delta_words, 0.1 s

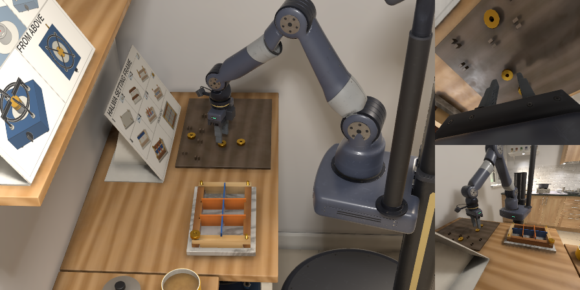R -40 1230 1657, 0 100 1, 39 0 92, 42. Base. Camera 2138, -3 61 79, 100 4 0

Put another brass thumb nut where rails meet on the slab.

R down 5 B500500500
